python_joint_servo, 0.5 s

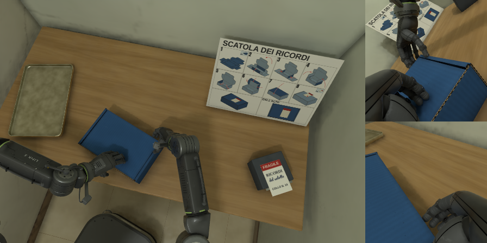R joints 87 23 -78 63 108 -70 18, 600 -26 858, -47 36 -80, 82 52 -25, 55, tips 13 5 104, 17 73 106, 3 73 105, -10 74 102, -23 75 92. L joints 114 42 -108 133 56 -62 80, 452 54 863, 13 -6 -99, -91 39 -14, 62, tips 14 0 104, 17 -75 105, 3 -74 105, -11 -68 102, -23 -69 92. Torso joints 530. Base. Camera 446 -238 1769, 29 17 -94, 48 -88 -1
right.servo_j([1.513, 0.410, -1.354, 1.094, 1.877, -1.221, 0.319])
right.gripper.move(0.055)
right.move_thumb(0.013, 0.005, 0.104)
right.move_index(0.017, 0.073, 0.106)
right.move_middle(0.003, 0.073, 0.105)
right.move_ring(-0.010, 0.074, 0.102)
right.move_little(-0.023, 0.075, 0.092)
left.servo_j([1.995, 0.741, -1.889, 2.319, 0.984, -1.076, 1.392])
left.gripper.move(0.062)
left.move_thumb(0.014, 0.000, 0.104)
left.move_index(0.017, -0.075, 0.105)
left.move_middle(0.003, -0.074, 0.105)
left.move_ring(-0.011, -0.068, 0.102)
left.move_little(-0.023, -0.069, 0.092)
torso.move(0.530)
base.move(0.000, 0.000, 0.000)

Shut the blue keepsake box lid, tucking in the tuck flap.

right.servo_j([1.518, 0.417, -1.348, 1.095, 1.878, -1.223, 0.315])
right.gripper.move(0.046)
right.move_thumb(0.007, 0.014, 0.104)
left.servo_j([2.020, 0.743, -1.872, 2.308, 1.036, -1.079, 1.363])
left.gripper.move(0.053)
left.move_thumb(0.013, -0.007, 0.104)
left.move_index(0.018, -0.069, 0.105)
left.move_middle(0.004, -0.066, 0.105)
left.move_ring(-0.011, -0.063, 0.102)
left.move_little(-0.023, -0.065, 0.092)
